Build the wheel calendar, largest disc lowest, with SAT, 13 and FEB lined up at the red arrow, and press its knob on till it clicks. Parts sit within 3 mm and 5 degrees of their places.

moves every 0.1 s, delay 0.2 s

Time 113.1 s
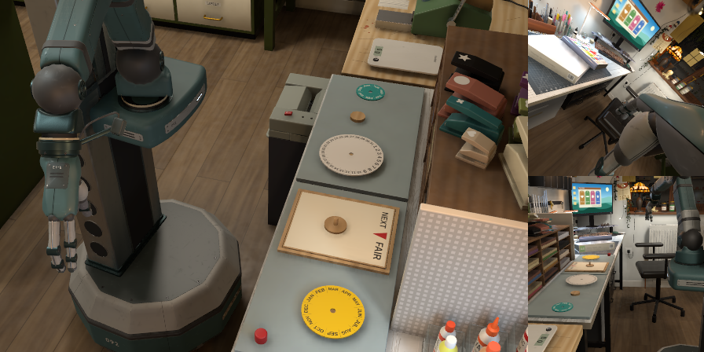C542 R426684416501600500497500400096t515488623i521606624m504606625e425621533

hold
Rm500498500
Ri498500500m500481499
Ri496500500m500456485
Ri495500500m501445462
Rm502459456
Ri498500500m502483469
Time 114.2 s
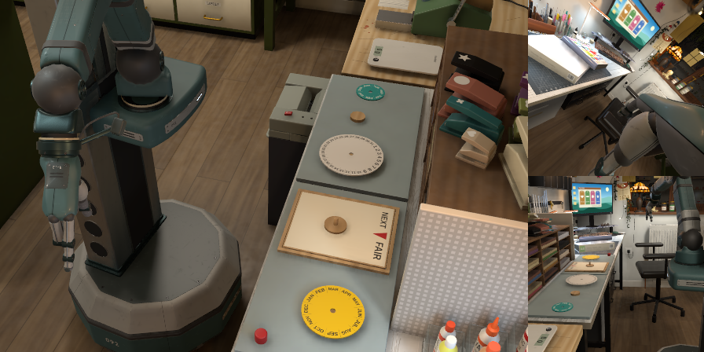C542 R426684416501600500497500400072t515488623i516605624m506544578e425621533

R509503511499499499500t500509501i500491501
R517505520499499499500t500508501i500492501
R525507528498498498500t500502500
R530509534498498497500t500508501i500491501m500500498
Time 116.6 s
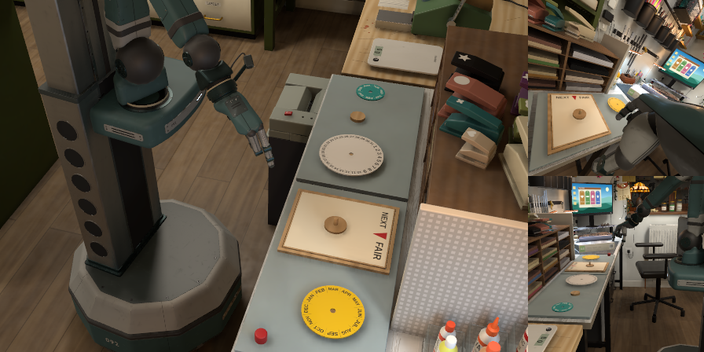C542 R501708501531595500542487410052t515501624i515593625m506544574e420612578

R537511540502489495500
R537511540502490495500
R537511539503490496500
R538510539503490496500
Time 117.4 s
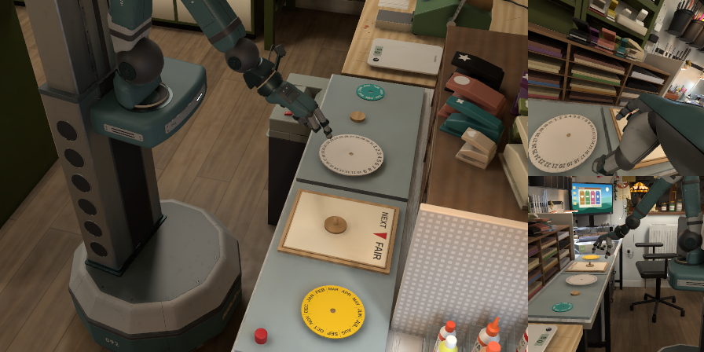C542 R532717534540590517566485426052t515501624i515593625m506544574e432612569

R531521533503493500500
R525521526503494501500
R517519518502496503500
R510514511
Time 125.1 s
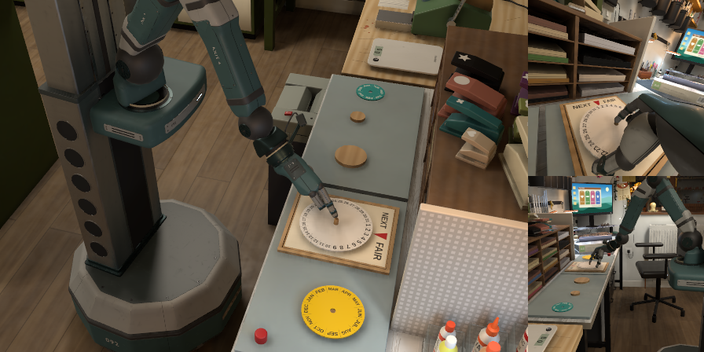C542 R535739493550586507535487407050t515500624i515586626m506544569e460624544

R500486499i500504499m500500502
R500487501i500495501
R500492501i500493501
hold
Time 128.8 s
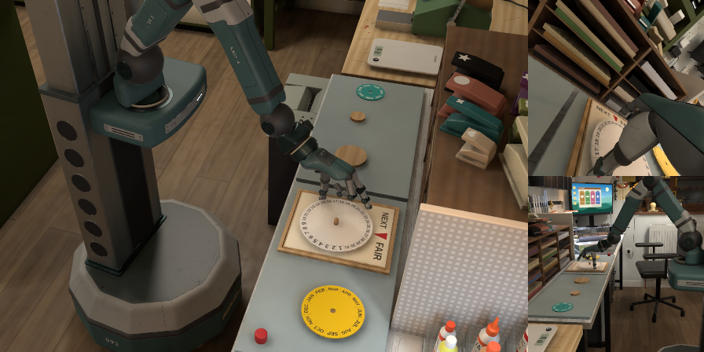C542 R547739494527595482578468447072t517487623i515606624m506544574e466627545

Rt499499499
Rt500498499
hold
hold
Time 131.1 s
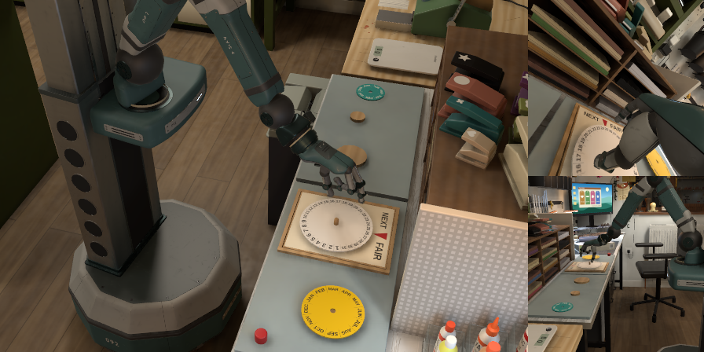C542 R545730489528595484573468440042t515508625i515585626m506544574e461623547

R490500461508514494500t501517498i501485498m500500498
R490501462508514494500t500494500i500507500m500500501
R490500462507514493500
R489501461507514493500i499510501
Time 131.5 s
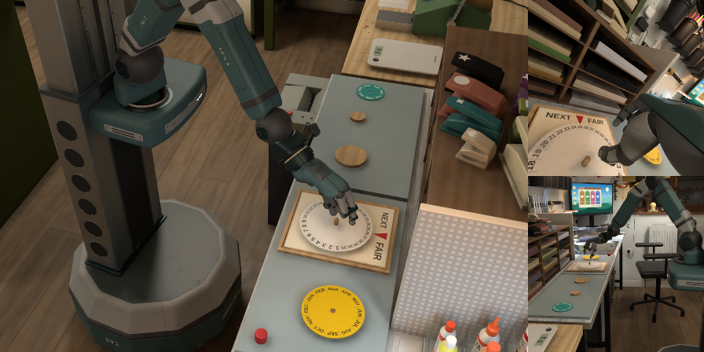C542 R542730473533594489556471422022t516521624i516572625m506544573e460626541

R489501461507514493500m500500501
R489502461507514493500
R489503461507513493500
R490506460507513494500
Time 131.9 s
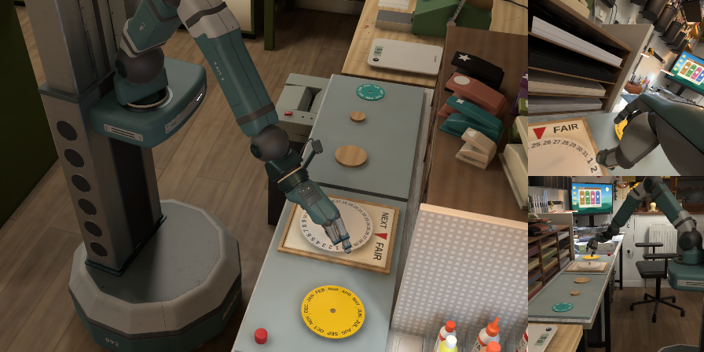C542 R538730456541591492535476410037t515511624i515583626m506544574e461629534

R490510462508512496500
R492512470507508498500
R494511479505505500500
R496508488
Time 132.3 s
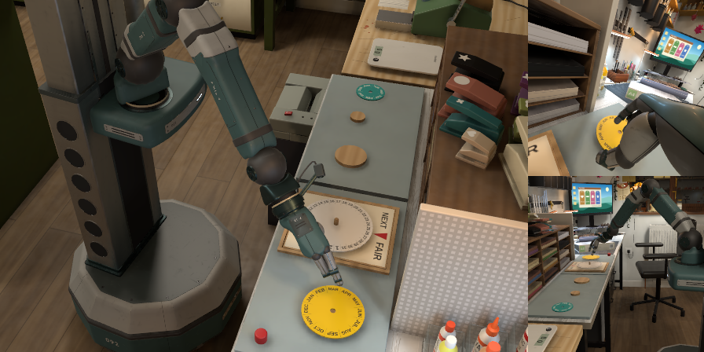C542 R535734440547588495517485402037t515511624i515583626m506544574e461635525

R497505494501501501500
hold
hold
hold
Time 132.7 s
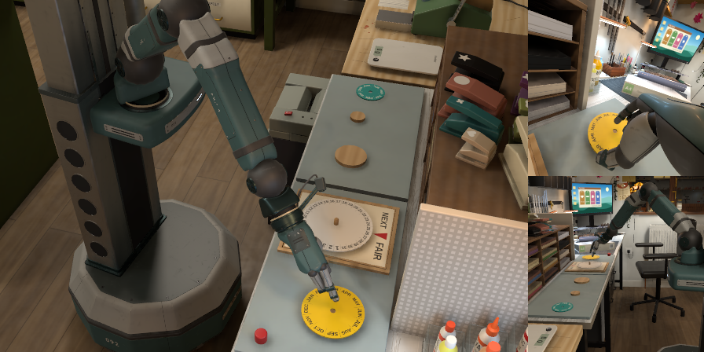C542 R533737436546589497513489401037t515511624i515583626m506544574e462639521

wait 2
R500509500
R500517500
R500518500
R499513500
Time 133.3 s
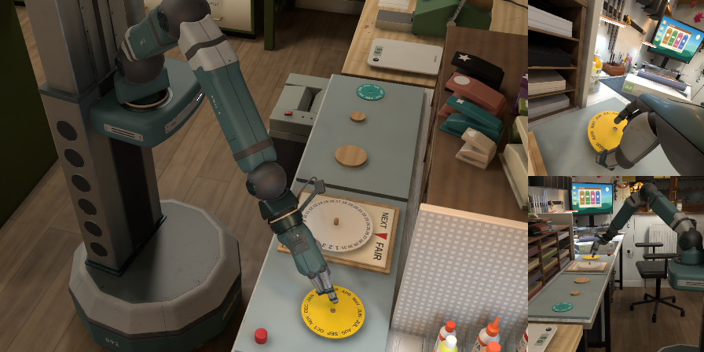C542 R533739436546589496513489402037t515511624i515583626m506544574e462640520

R498507500
R498503500
R497501500
R497501500
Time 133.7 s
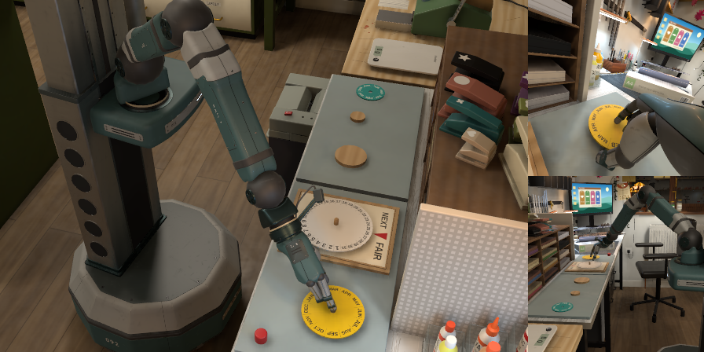C542 R533744435546589496513489402037t515511624i515583626m506544574e464643518

R498501500
Ri500500499
hold
hold
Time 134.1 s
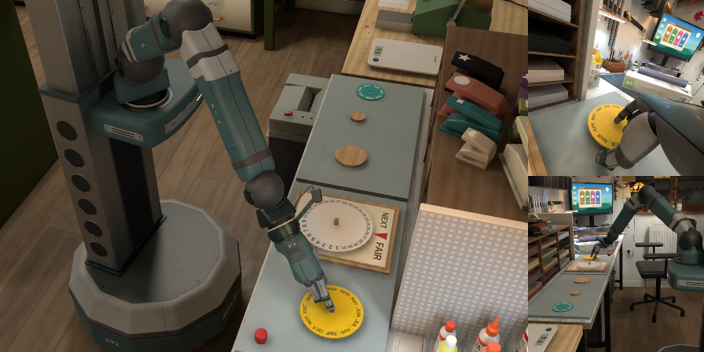C542 R532744435546589496513489402037t515511624i515583626m506544574e463643518

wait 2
Rt500507500i500492501
R500500500499500499500t500512500i500487501
hold
Rt500499500i500499500
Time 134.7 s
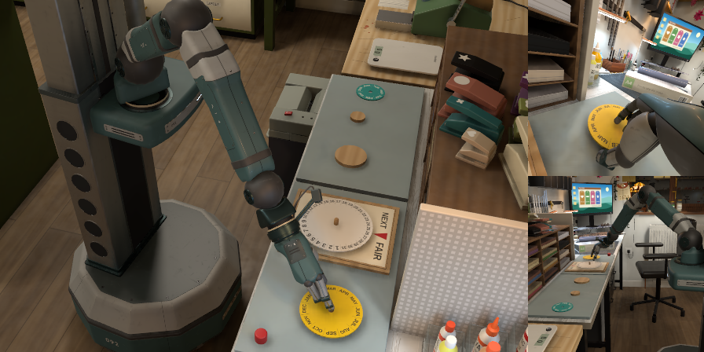C542 R532744435546589496513489402033t516514625i515580625m506544574e463643518

R500502500499500499500t500503499i500496499m500500499
Rt501509498i501491498m500500497
Rt500512498i501489498
Ri501489498m500500497
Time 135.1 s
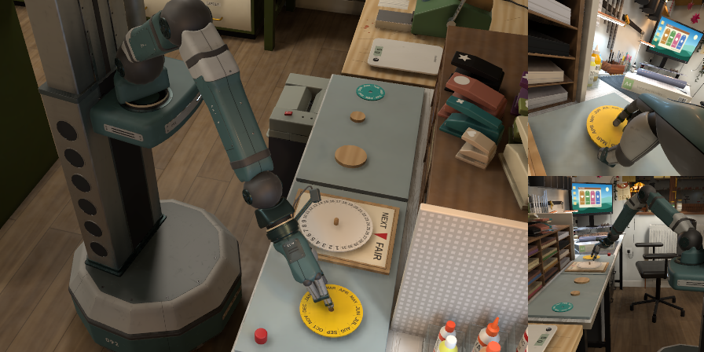C542 R532744435547588494513486402029t515516624i515576626m506544574e463642519

Rt500514498i501485497m500500497
Rm500500497
Rt501514498m500500497
hold
R500500501500500500500i501486497m500500497
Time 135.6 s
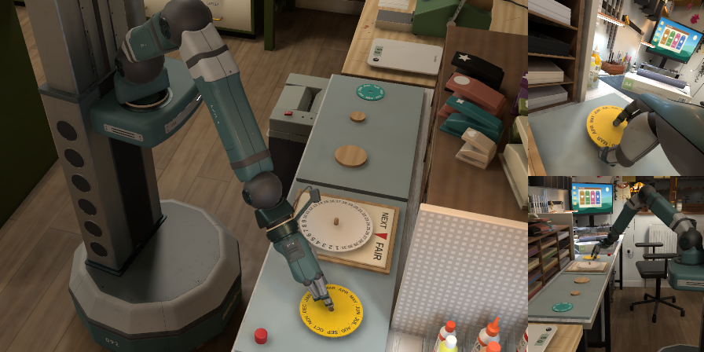C542 R532744435547588494513486402028t515517624i515576626m506544568e463642518

R500495502
R501486503499500499500m500500497
R501475506
R501468512498499499500
R502472525498497498500m500501498
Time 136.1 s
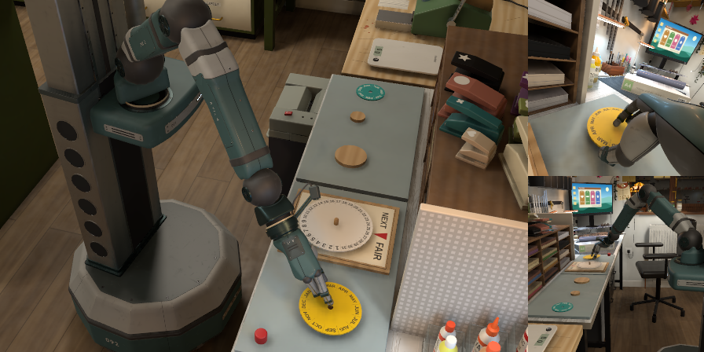C542 R532741436548588493513485402027t516518624i515576625m506544565e463641520

R504480538499496498500
R505490545499495499500
R505497548500494499500
R505500549500494499500
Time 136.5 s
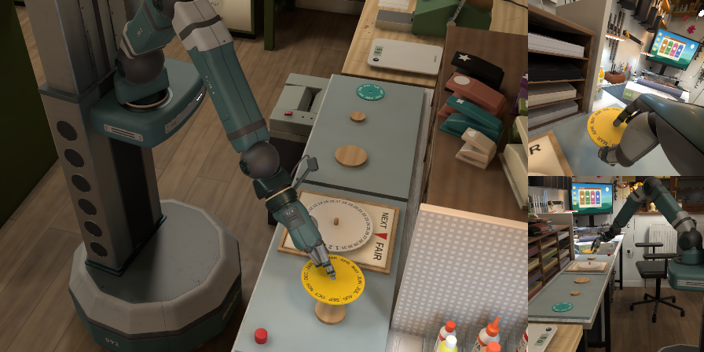C542 R533730446550586493516483403028t516518624i515576625m506545563e459631529

R506500549500494499500
R506500549501493499500
R506501549501493499500
R505505544501493500500
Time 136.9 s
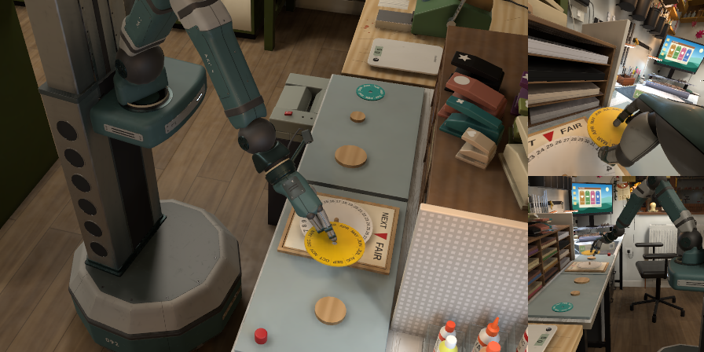C542 R534729467552585497524482405028t516518624i515576625m506545562e457625538

R505509537502494501500
R504511525502496501500
R503512515502498501500
R502509507501499501500
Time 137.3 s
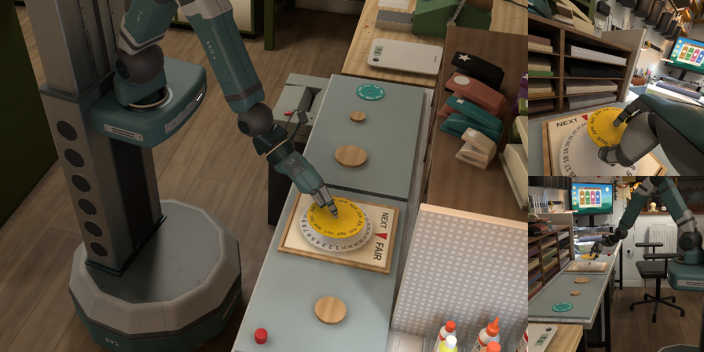C542 R536731486552585502533483407028t516518624i515576625m506545562e456622545

R502504503501499501500
R501501502
Rt499513498i502485497
hold
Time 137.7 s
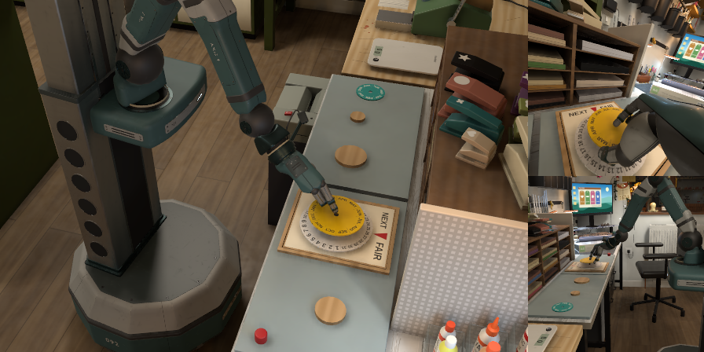C542 R536735490551586505535485408028t516518624i515576625m506545562e458623545

hold
R500503500500501498500
R501507500500502496500
R501509500500502497500
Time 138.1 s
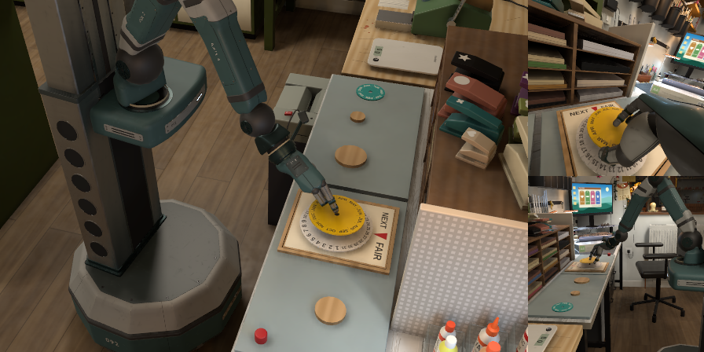C542 R537735490550586506535485408028t515518624i515576625m506545562e458623545

R500508500500501498500
R499505500
hold
hold
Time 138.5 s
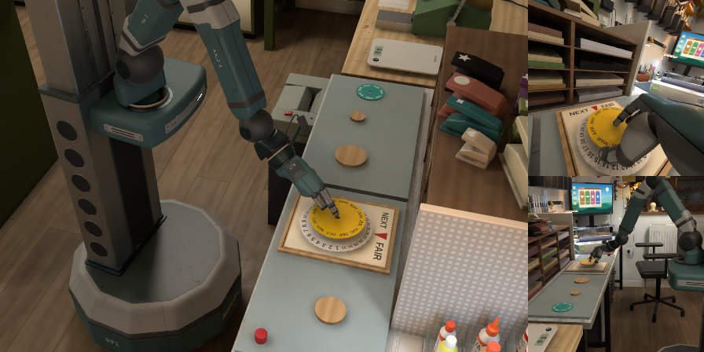C542 R537738490554584505533484407028t515518624i515576625m506545562e461625543

R500500500
Rt500510499i501489499
Rt500503500i500496500
Rt500499500i500501500
Rt500497500i500504500
Rt500495500i500506500
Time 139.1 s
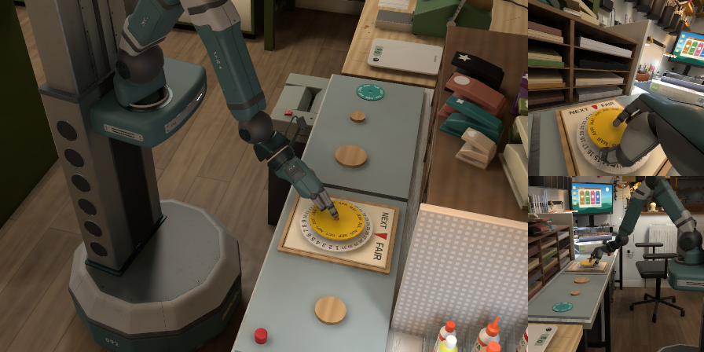C542 R537738490555584504533484407029t514517624i515576626m506545562e461625542

Rt500493500i500509500m500499505
Rt500495500i500510500m500499506
Rt501498500i500511499m500500506
Ri500512499m500500506
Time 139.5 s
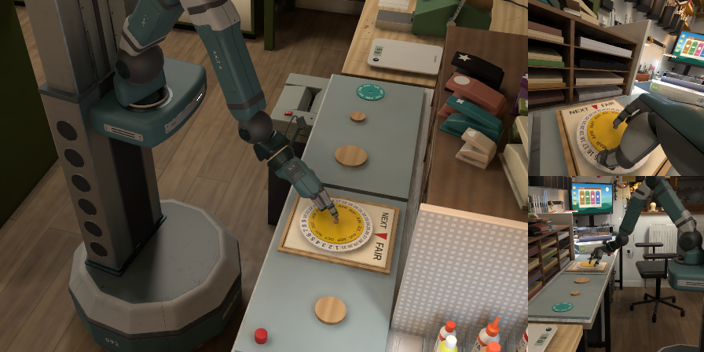C542 R537739491555584505533484407035t514511624i515577626m506544565e461625542

Ri500512499m500500505
Ri499512500m500500504
Ri500503500
R500499500i500496501
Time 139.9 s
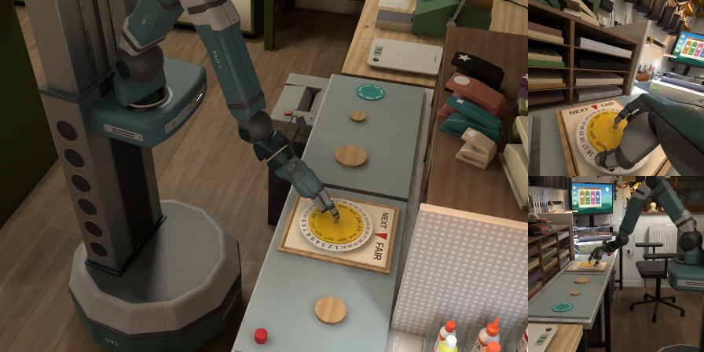C542 R537738490555584504532484407041t515510624i515587625m506544572e461625543

R500493500i500494501
R500488500
R500486500i500498500
R500487500
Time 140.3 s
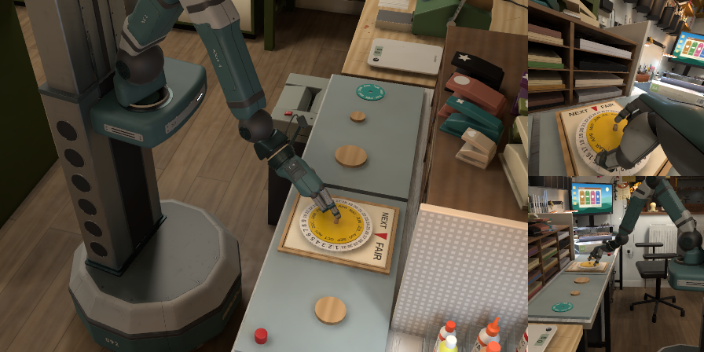C542 R537737490555584504532484407040t515510624i515585626m506544574e461625543

R500492500
hold
hold
hold
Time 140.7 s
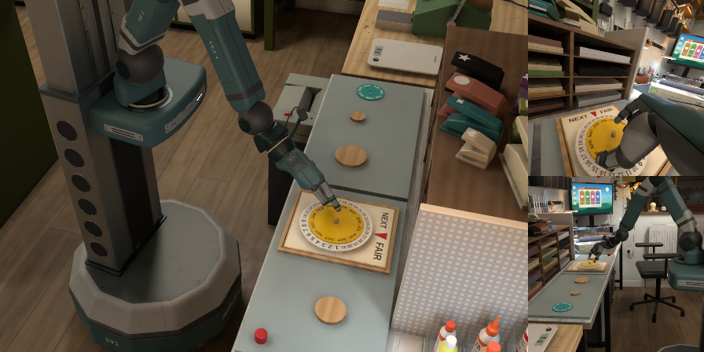C542 R537732490555584504532484407039t515510624i515584625m506544574e457622546

R500500500498498502500t500487500i500512500
R500500500496496504500t500478498i500522498
R500499500493494505500t500480498
R500499501491492507500
R500500501490491508500
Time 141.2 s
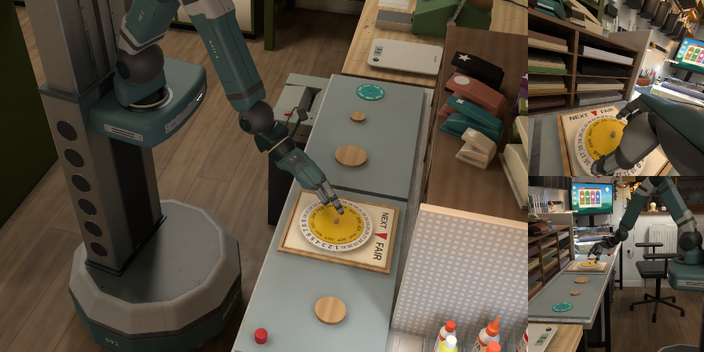C542 R537732490551586503537481409062t515495624i515600625m506544574e457622546

R500501501490490508500
R500501501489490508500
R500502501489490509500
R500503501489490509500
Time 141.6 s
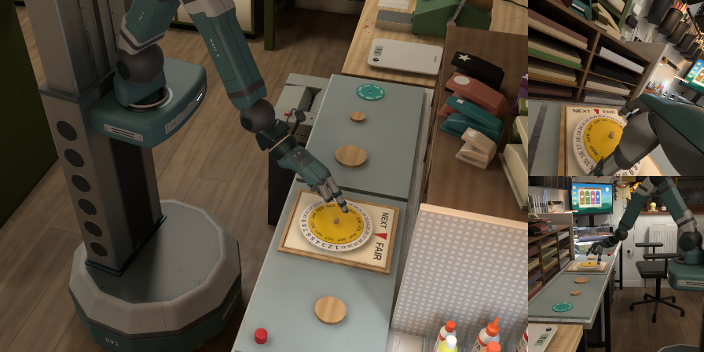C542 R536733490541591496552473419072t515487623i515605624m506544574e457622546

R501504501489490508500
R501505500490491508500
R500507500491492507500
R500510500494494505500
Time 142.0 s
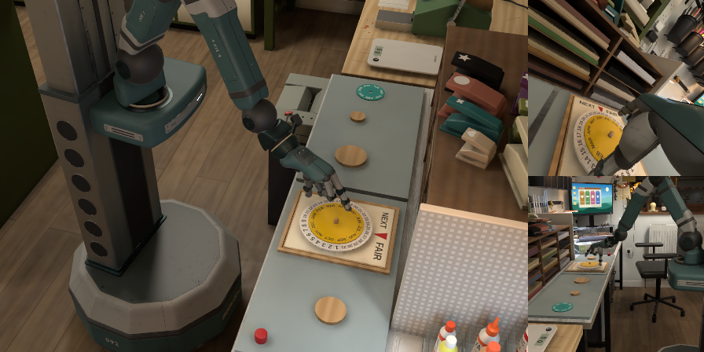C542 R536734490530594486567468433072t515488623i515605624m506544574e458622546

R501511500496497503500
R503507498
R504502495
R498500492500502500500
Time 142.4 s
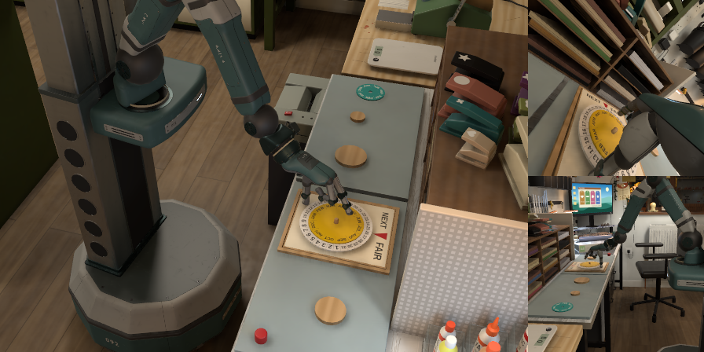C542 R536738490525595480574468441072t515488623i515605624m506544574e460624545

R492500489500503500500
R490500487500503500500
R491500488500503500500t500502501
R492498494
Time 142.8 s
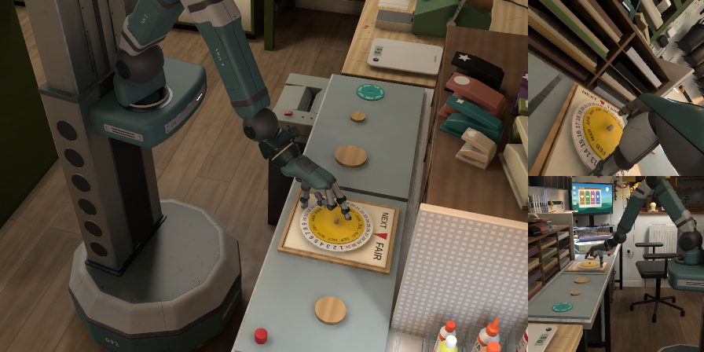C542 R535738486525595479573468439074t515486622i515605624m506544574e461625543

R492495500500501500500t500503501
hold
R498499501t499500500
Rt500499500
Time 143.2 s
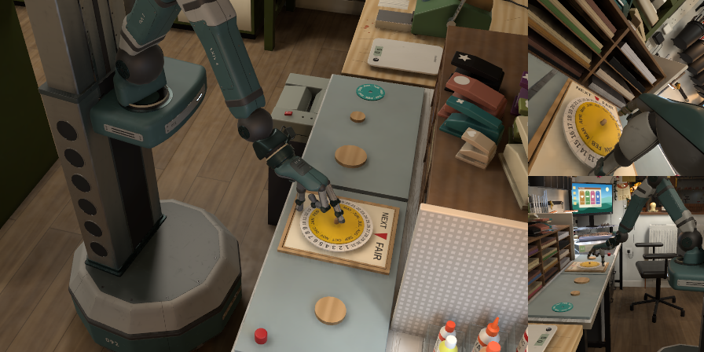C542 R531737484524595479571468438071t515489623i515605624m506544574e459624543

hold
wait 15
R497492503t500504501i500496501
R495485509
R501483523501497500500i500497501
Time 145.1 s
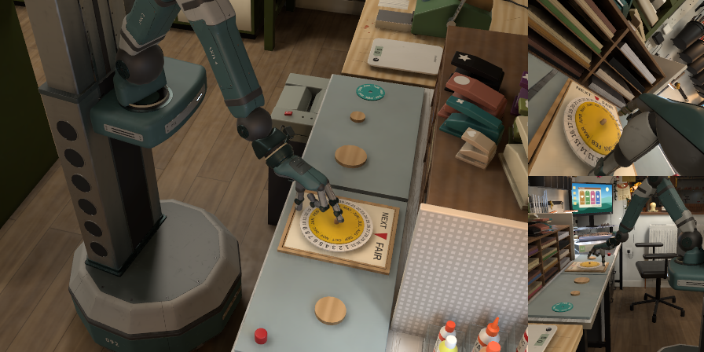C542 R531737484524595479571468438072t515488623i515605624m506544574e458624543

R510486535502494500500
R516491543503492499500
R518496548504492499500
R519499550505492500500
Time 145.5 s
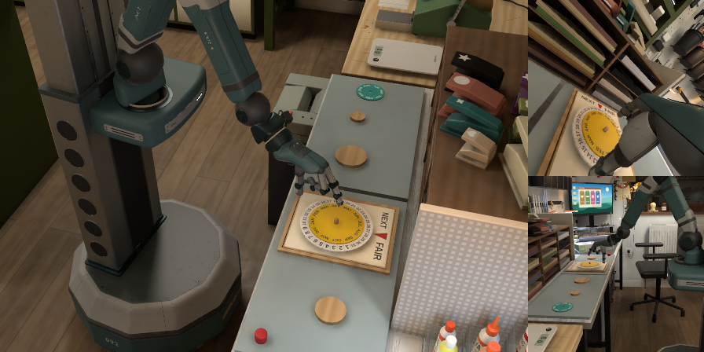C542 R532731493525595481574468441066t515492624i515602625m506544574e453619550

R520500550505491500500
R520500551505492500500
R520501551506492500500
R520502551505492500500
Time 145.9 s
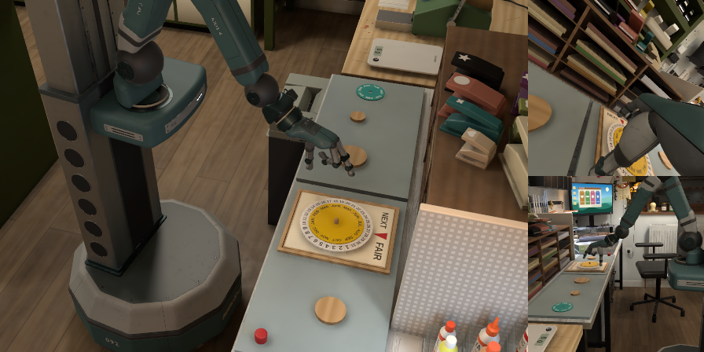C542 R540730514528596490581471448066t515492624i515602625m506544574e453618557

R520502552505491500500
R520501552505491501500
R520501552505492501500
R520501551506492501500
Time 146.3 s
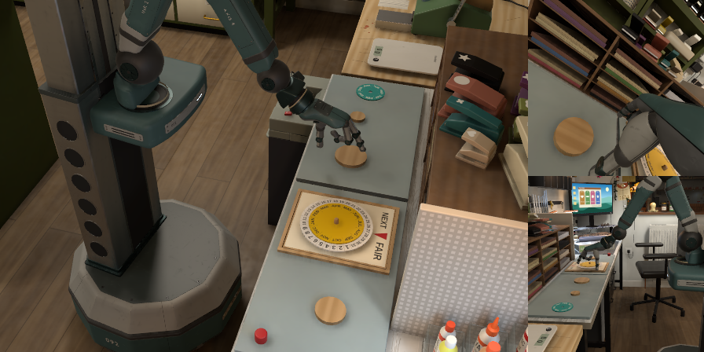C542 R548730536528596501587475457066t515492624i515602625m506544574e456618562

R519501551505492502500
R519501552505492502500
R520501552505493501500
R520501552505493502500
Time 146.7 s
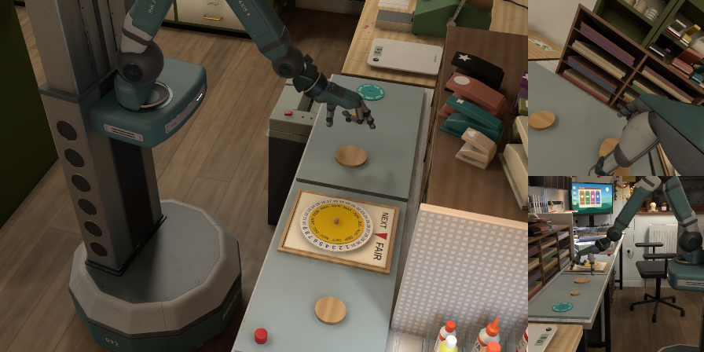C542 R556731558525596511592480466066t515492624i515602625m506544574e459619567

R519501551505493502500
R519500551504494502500
R519501551504494502500
R519503551504494503500
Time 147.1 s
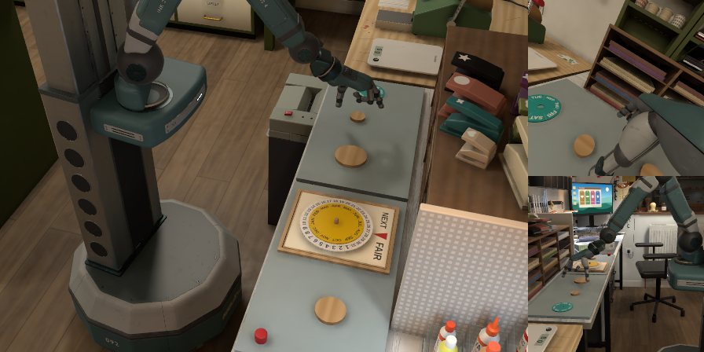C542 R564731580520596520596485475066t515492624i515602625m506544574e465621573

R518505551504495504500
R517508547503495505500
R515512541502496505500
R511513530501497505500
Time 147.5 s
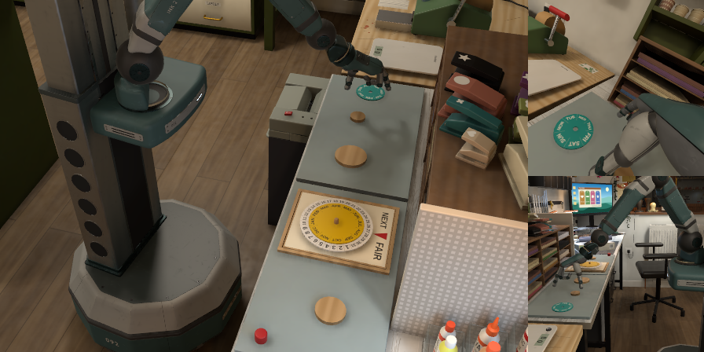C542 R572733602513596526598491483066t515492624i515602625m506544574e472626579

R507512519500498504500
R503507509500499502500
hold
hold
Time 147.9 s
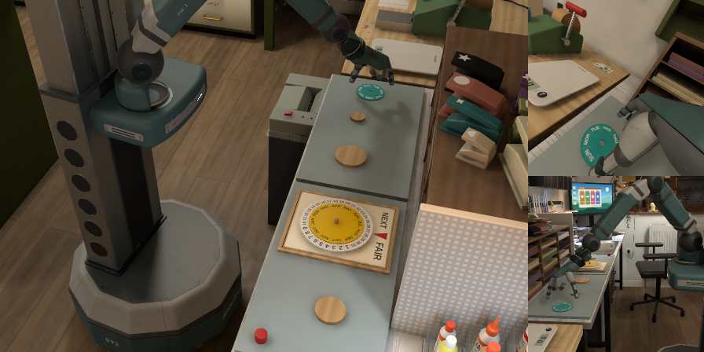C542 R577738615504596528599499487066t515492624i515602625m506544574e480632585

hold
R500505500
R500510499
R500513499
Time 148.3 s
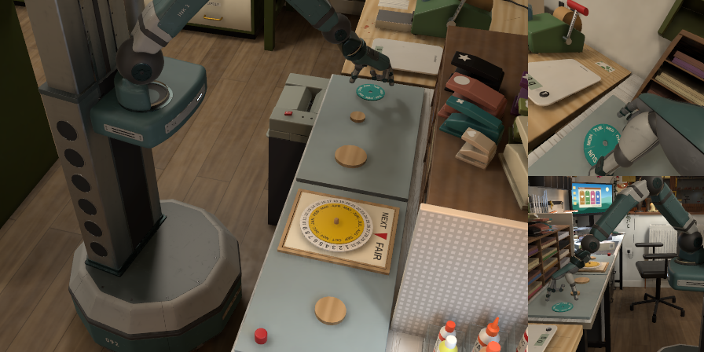C542 R577739616504596528599500488066t515492624i515602625m506544574e480633585

R500513499
R500511500
R500508500
R500504500
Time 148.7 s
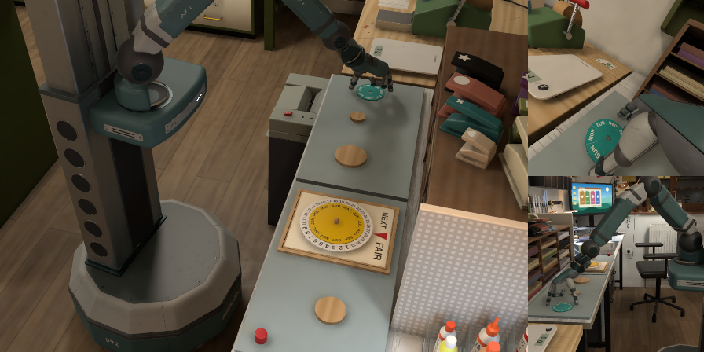C542 R577744615504596528599500488066t515492624i515602625m506544574e483635586

hold
hold
Rt500513500i500486500
hold
Rt500513500i500487500
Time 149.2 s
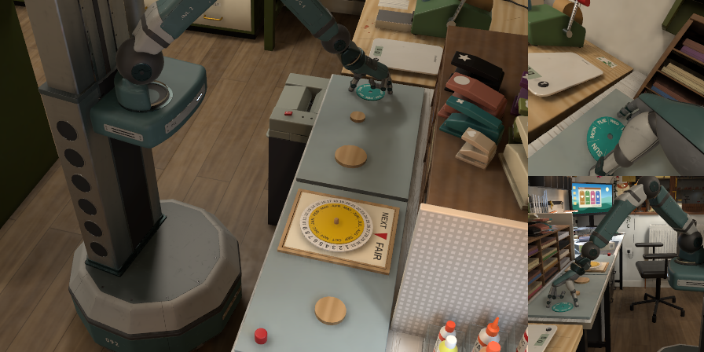C542 R577746615504596528599500488065t515492624i515601625m506544574e484636586

Rt499514500i500487500
Rt499504501i500497501
Rt499508501i500492501m500500499
Rt499510500i500491500m500500497
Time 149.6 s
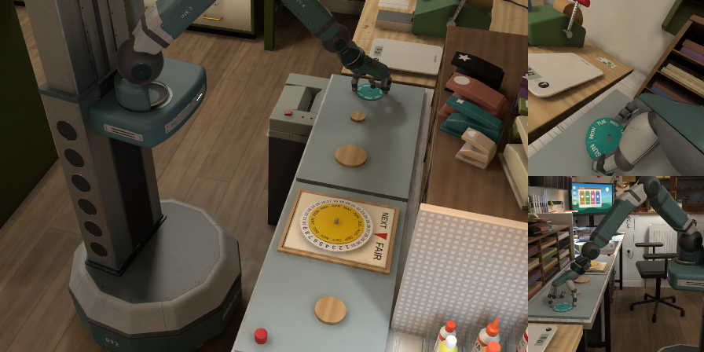C542 R577745616504596528599500488046t516504624i515586625m506544574e483636586

Rt499511499i500490499
Rm500500497
Rt500509500m500500497
hold
Ri501491500m500500497
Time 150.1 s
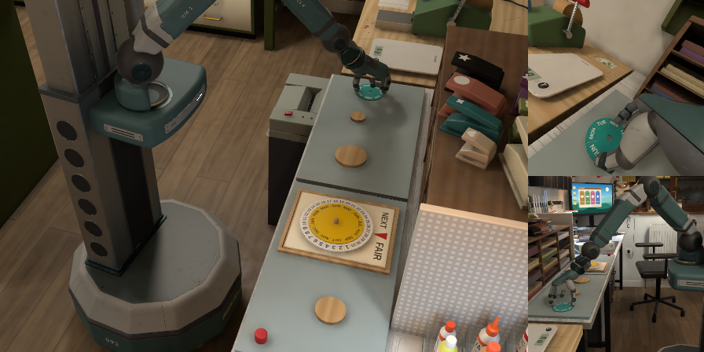C542 R577745616504596528599500488041t516507624i515583625m506544570e483636586

hold
Rm500500497
hold
Rt499509500m500500497
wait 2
R499495499
R499486497500500499500
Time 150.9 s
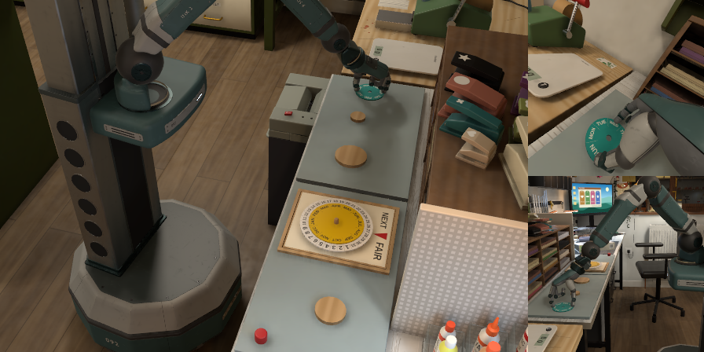C542 R577745615504596528599500487041t516508625i516583626m506544564e483636586

R499472494500500498500
R497464490500501498500
R493467478501504498500
R489476464501507498500
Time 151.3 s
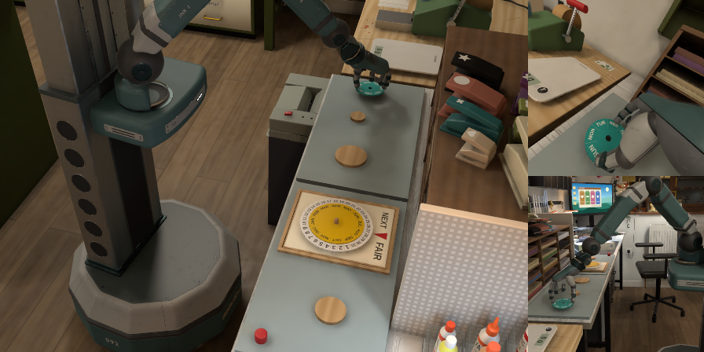C542 R577739614505596528599498487041t515508625i516583626m506544563e480632585

R487486455501509499500
R486495451501510500500
R486500449501510500500
R486501448500510500500
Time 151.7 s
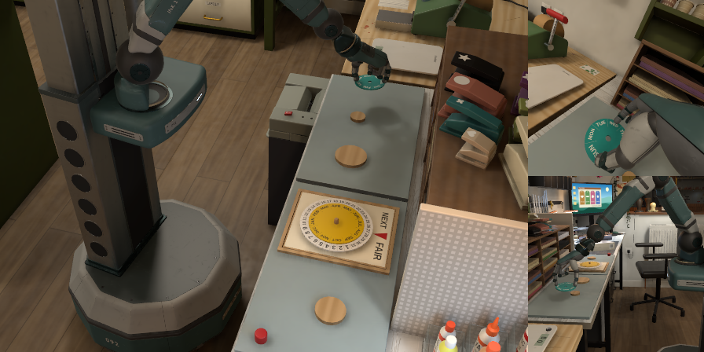C542 R573728600511595529597496478041t515508625i516583626m506544563e470625579

R486500448500511500500
R486500448501511500500
R486500448500511500500
R486500447500511500500
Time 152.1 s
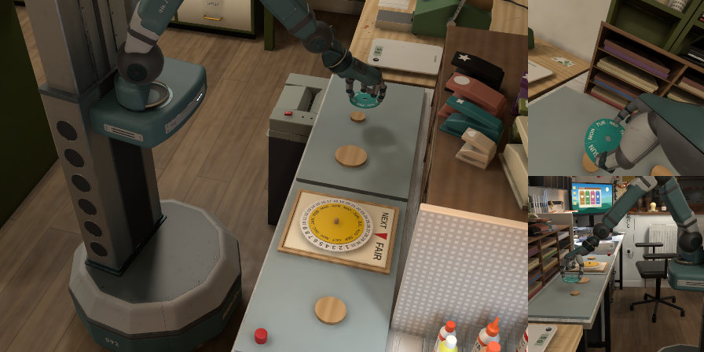C542 R567728579515595528593496463041t515508625i516583626m506544563e465621572

R486500447500512500500
R486500448501512499500
R485501448500512499500
R485500447500512500500
